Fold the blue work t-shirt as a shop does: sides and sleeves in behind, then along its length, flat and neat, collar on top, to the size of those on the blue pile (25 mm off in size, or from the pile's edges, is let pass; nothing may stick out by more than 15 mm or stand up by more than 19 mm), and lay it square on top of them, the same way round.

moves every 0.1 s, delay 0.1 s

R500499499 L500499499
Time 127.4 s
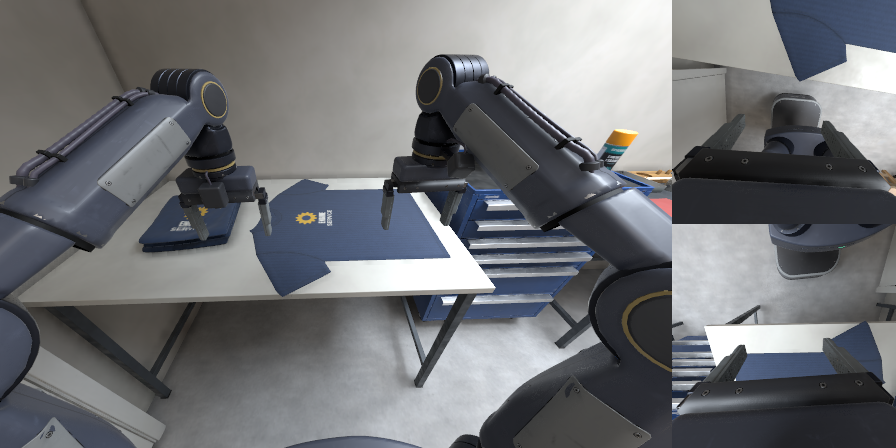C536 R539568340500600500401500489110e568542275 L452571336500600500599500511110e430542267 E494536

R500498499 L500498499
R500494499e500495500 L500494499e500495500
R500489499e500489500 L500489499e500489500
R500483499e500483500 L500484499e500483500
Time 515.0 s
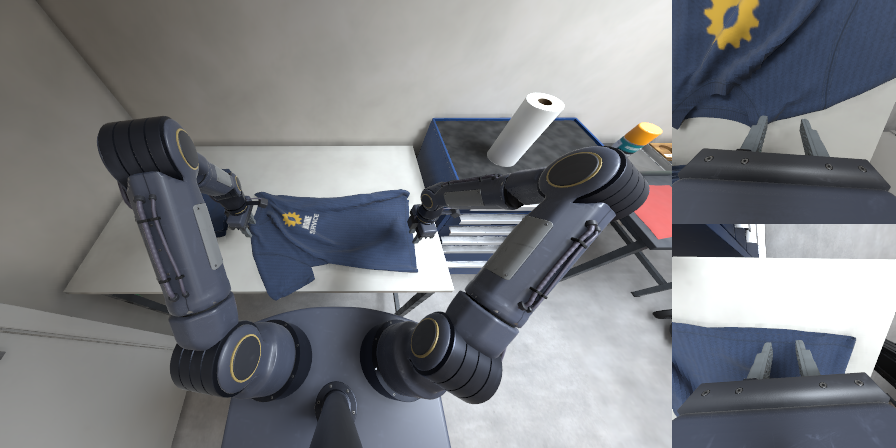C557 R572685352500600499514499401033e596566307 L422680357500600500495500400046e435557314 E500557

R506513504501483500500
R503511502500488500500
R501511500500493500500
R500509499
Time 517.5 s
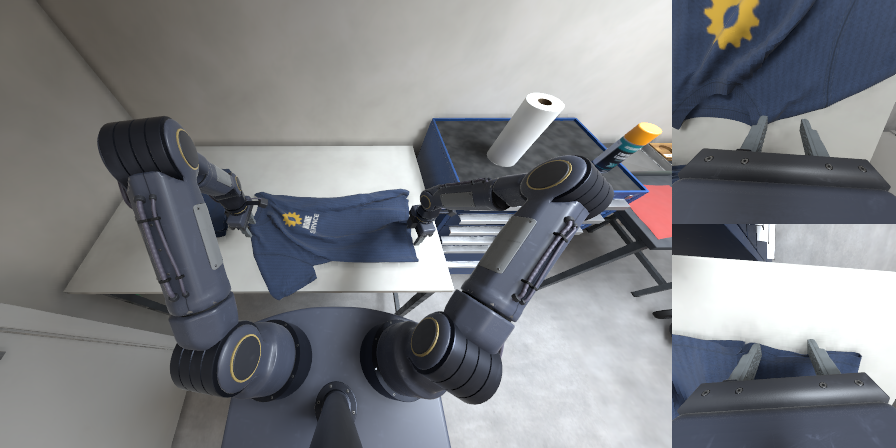C557 R576694359499600500516500401066e597575313 L422680357500600500495500400046e435557314 E500557

R500502503499503500509
R501502503499503500500
R501502504499503500509
R501502504499503500500
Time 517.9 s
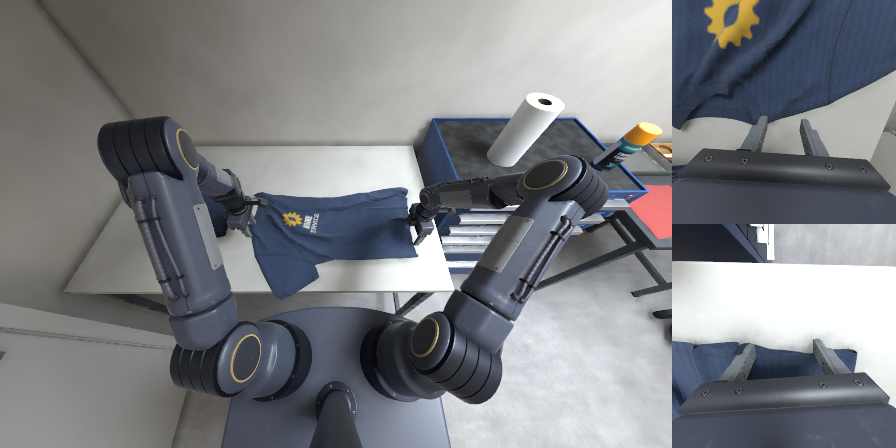C557 R576694361500600501511501401083e596576314 L422680357500600500495500400046e435557314 E500557

R501501503499502500508
R501501503499502499500
R500502504499502499509
R500502504499502500500
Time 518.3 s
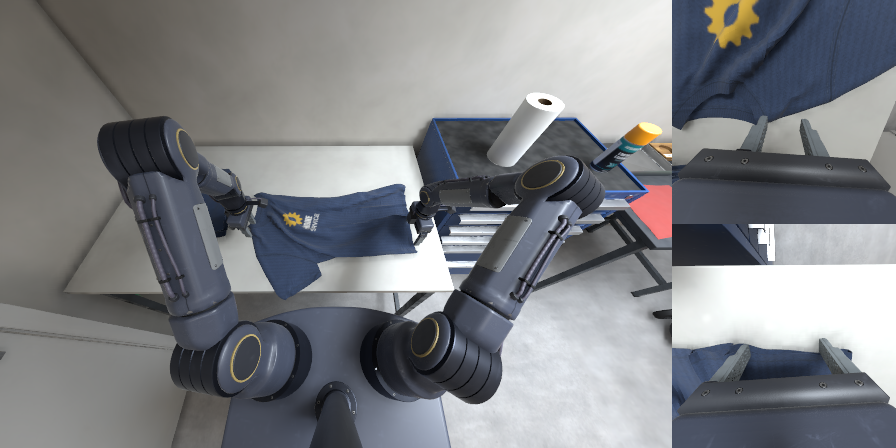C557 R576694363500600501509501400099e596576315 L422680357500600500495500400046e435557314 E500557

R500501503499502500500
R501501501
hold
hold
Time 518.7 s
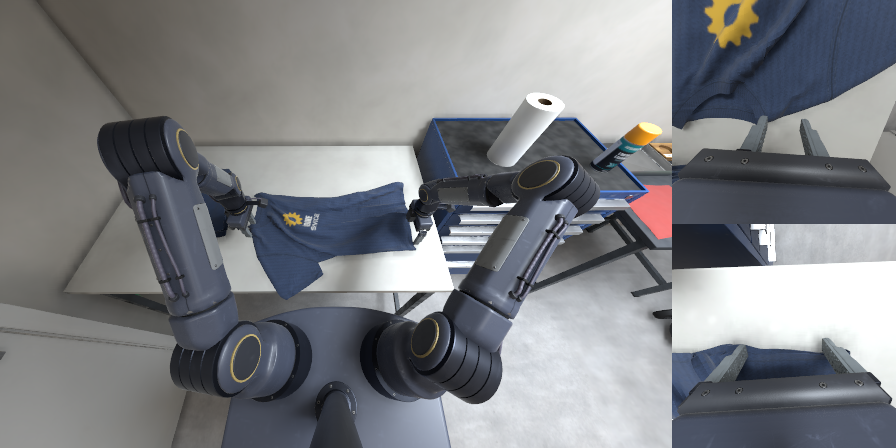C557 R576694365500600501507501400108e595577315 L422680357500600500495500400046e435557314 E500557

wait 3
R500500499 L506497501501500499497
R500497499 L512495502501500498500
R500495499 L517494503501499498500
R500493499 L518494503501499497492
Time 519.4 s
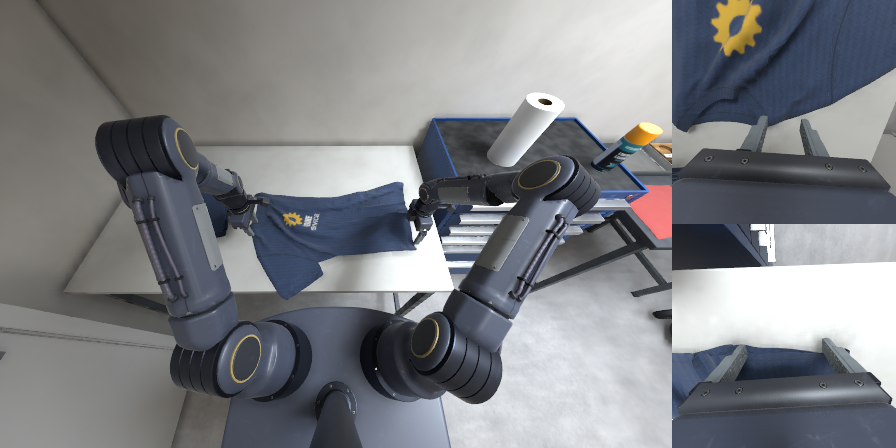C557 R576693365500600500506500400108e595577315 L425679358502600501495501400043e435556313 E500557

R500492498 L521492503502499496500
R499491498 L524491504502500496496
R500491499 L527491505502500496500
R500492500500500500496 L529491505502499496495
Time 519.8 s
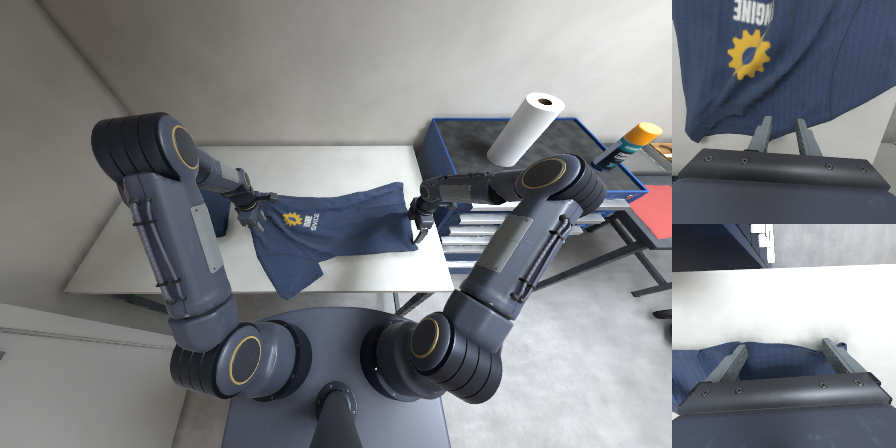C557 R576690365500600500506500400108e595575314 L434676360506600503496503400034e437554311 E500557

R500494499500500501500 L531491505502499495500
R499495499500500502490 L532492506502499495495e510498499
R499495500500501502500 L535492507503499494500e511499500
R499495501500501502493 L537493507503499494495e510499500
